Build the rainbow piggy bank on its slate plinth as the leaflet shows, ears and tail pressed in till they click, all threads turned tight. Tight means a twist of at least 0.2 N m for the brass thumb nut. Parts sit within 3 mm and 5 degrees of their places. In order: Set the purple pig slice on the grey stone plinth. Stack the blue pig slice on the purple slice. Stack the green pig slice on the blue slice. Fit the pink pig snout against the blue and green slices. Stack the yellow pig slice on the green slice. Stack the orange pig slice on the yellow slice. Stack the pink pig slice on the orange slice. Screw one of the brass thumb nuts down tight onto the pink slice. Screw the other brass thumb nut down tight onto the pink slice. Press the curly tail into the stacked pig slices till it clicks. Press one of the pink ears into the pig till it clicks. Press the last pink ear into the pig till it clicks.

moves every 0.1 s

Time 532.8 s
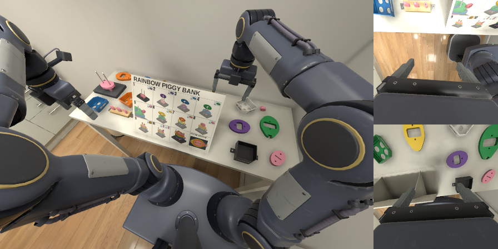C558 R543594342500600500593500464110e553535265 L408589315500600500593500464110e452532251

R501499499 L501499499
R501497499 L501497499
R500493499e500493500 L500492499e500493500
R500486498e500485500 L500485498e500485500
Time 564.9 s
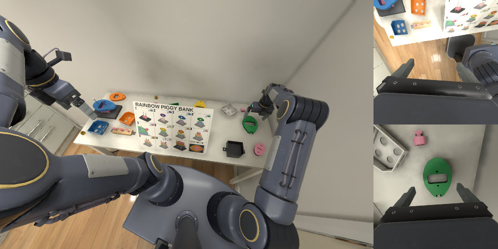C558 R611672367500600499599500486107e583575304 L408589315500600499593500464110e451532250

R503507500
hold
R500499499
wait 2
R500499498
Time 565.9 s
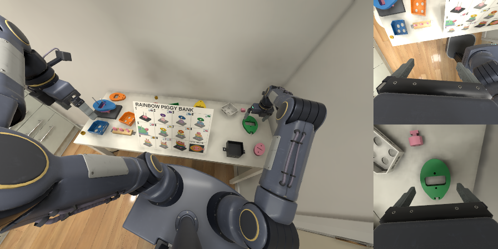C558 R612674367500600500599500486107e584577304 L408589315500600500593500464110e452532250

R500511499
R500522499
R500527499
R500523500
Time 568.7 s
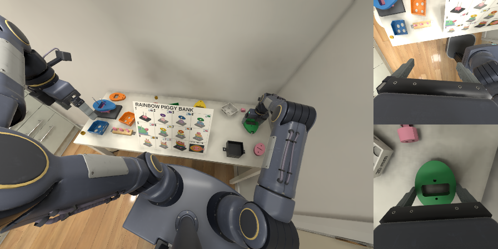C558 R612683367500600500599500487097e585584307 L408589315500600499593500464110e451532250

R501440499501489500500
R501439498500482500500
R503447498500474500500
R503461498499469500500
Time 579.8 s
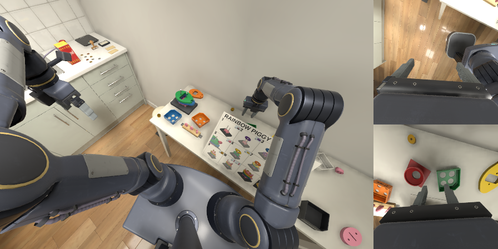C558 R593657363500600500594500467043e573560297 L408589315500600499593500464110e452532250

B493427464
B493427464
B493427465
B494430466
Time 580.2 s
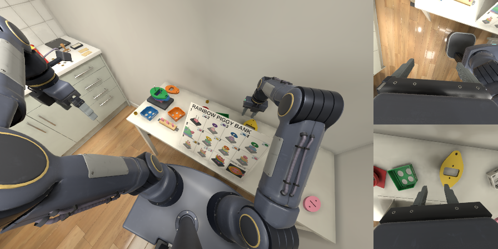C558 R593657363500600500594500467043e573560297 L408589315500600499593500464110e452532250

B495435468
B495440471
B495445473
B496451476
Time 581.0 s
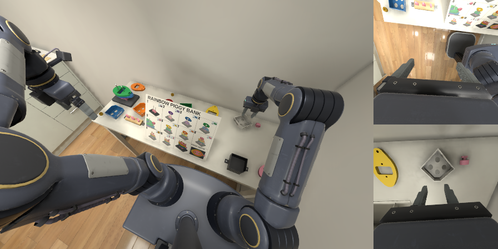C558 R593657363500600500594500467043e574560296 L408589315499600500593500464110e452532250

B499485492
B499492496
hold
hold
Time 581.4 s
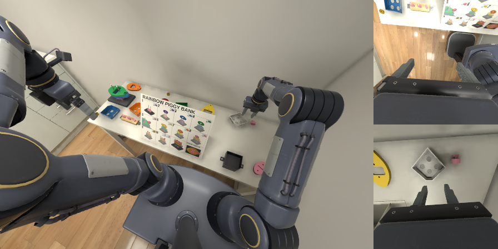C558 R593657363500600500594500467043e572560297 L408589315499600500593500464110e451532250

hold
hold
R515509501
R530520504
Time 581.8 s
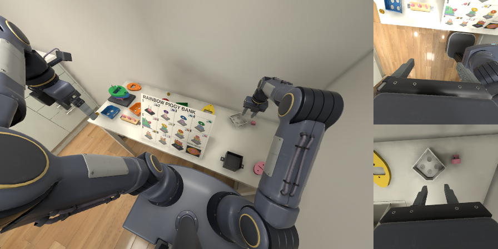C558 R593657363500600500594500467043e574561298 L408589315500600500593500464110e452532250

R542529507
R545531508
R541527506
R532521504
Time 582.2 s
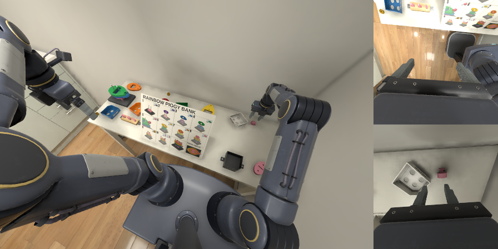C558 R612670366500600499594500467043e584575303 L408589315500600500593500464110e451532250

R517511502
R506504500
hold
hold
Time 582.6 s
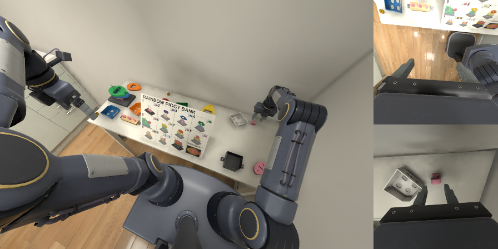C558 R617674367500600500594500467043e587579304 L408589315500600500593500464110e452532250

hold
hold
R500510499
R501521499
R501526498
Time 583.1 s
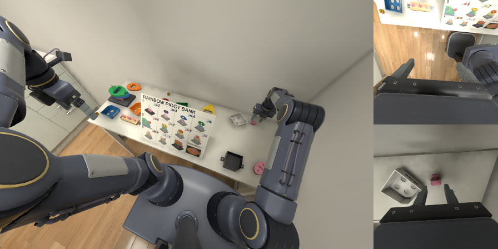C558 R617678367500600500594500467043e587581306 L408589315500600500593500464110e452532250

R500523499
R500521499
R500518499
R500511499
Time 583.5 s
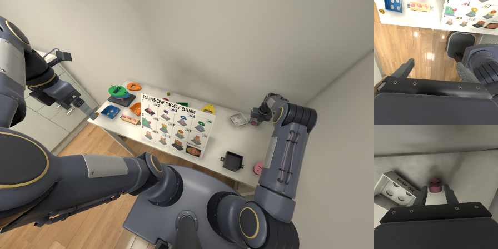C558 R617687367500600500594500467043e588587307 L408589315500600500593500464110e452532250

hold
R500499499
hold
R500499499500500500460
R500499499500500500460
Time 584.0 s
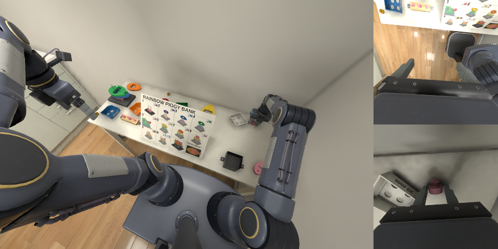C558 R617688367500600500594500467043e588587308 L408589315500600500593500464110e452532250

R500499499500500500460
R500499499500500500465
hold
hold
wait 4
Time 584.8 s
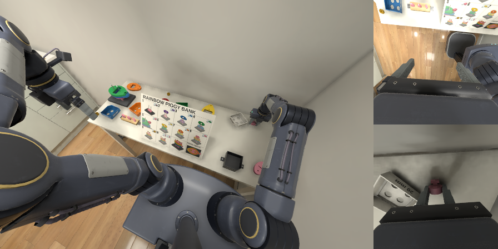C558 R617688367500600500594500467032e588587308 L408589315500600500593500464110e452532250

R500480499500499500500
R499460498500498500500
R496444498500494500500
R491441496500487500500
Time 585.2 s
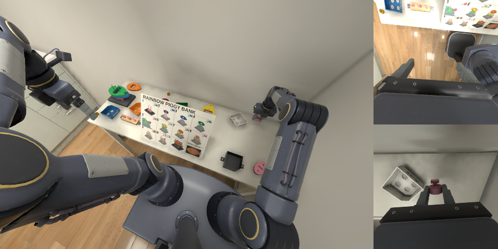C558 R616671367500600500596500473032e587578304 L408589315500600500593500464110e452532250

R486448495500478500500
R481461494500471500500
R478477493499467500500
R478490492500466500500
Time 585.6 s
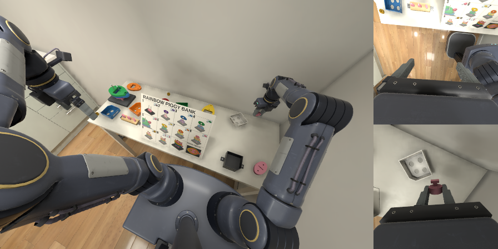C558 R609657365500600500600500509032e584566298 L408589315500600499593500464110e452532250

R478498493500465500500
R479502493500467500500
R481508494500470500500e497496498
R484512494500474500500e497499500
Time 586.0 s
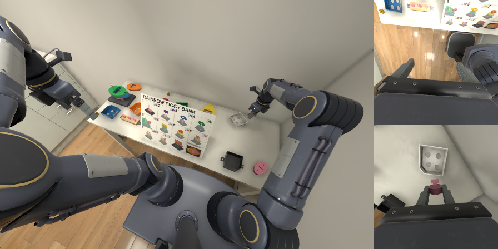C558 R600659362500600500582500558032e584562295 L408589315500600499593500464110e452532250

R491508496500485500500
R496503498
hold
R500499499
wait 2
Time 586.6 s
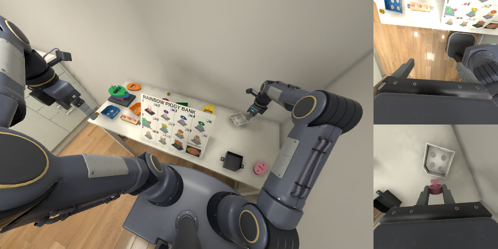C558 R598661361500600500576500565032e583562295 L408589315500600500593500464110e452532250

B500502501
B501508504
B502516509
B503525515
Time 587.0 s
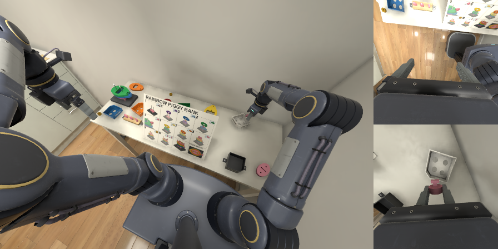C558 R598661362500600500576500565032e582562296 L408589315499600500593501464110e451532251

B503534520
B504542524
B504549528
B504554531
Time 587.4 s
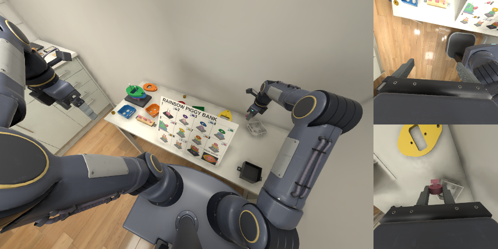C558 R598661361500600500576500565032e586562293 L408589315499600500593500464110e454532250

B505561535
B505566538
B505570540
B505572542
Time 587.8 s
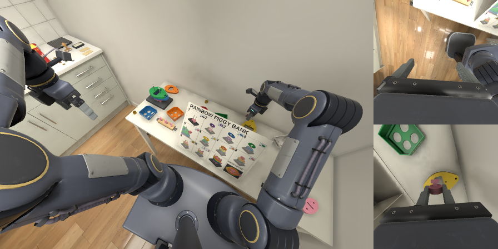C558 R598661361500600500576500565032e587562292 L408589315500600500593500464110e455532249

B506574543
B506573542
B506572541
B505570541
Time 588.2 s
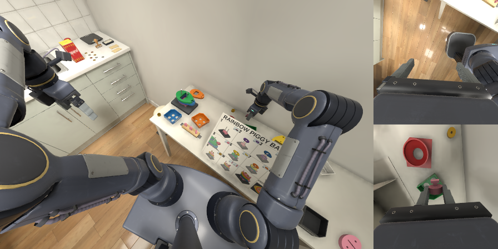C558 R598661361500600500576500565032e587562292 L408589315500600499593500464110e455532249

B505566539
B505563537
B505559534
B504552530
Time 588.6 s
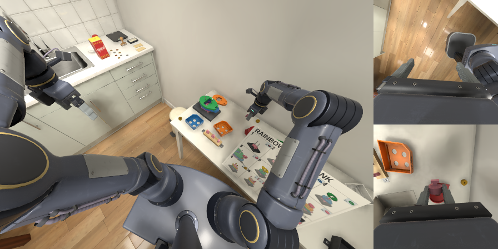C558 R598661361500600500576500565032e587562293 L408589315500600499593500464110e455532249

B504544525
B503538522
B503529517
B502521512
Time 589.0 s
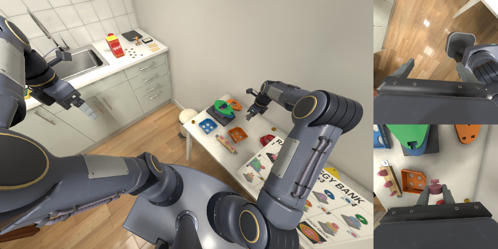C558 R598660361500600500576500565032e585562294 L408589315500600500593500464110e454532250

B501511506
hold
hold
hold
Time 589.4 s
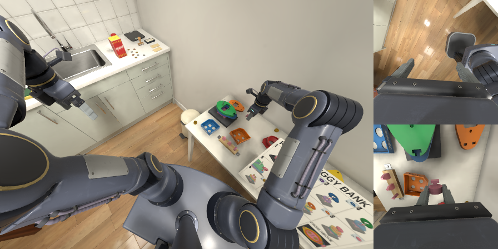C558 R598661361500600500576500565032e583562295 L408589315500600500593500464110e452532250

hold
hold
hold
hold
R484496506
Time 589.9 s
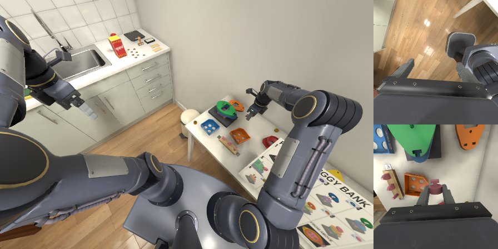C558 R598661361500600500576500565032e583562295 L408589315500600499593500464110e452532250

R467494513
R457498517
R460504516
R475504509
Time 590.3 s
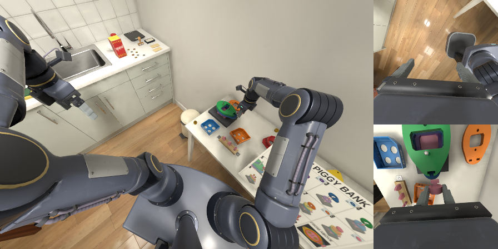C558 R583660368500600500576500565032e576564299 L408589315500600500593500464110e452532250

R491501503
hold
hold
R500505499
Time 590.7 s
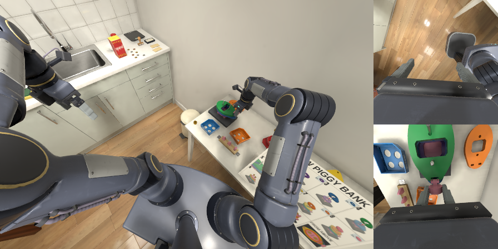C558 R581661369500600500576500565032e574564300 L408589315500600500593500464110e452532250

R500510498
R500512498
R500509499
R500508499
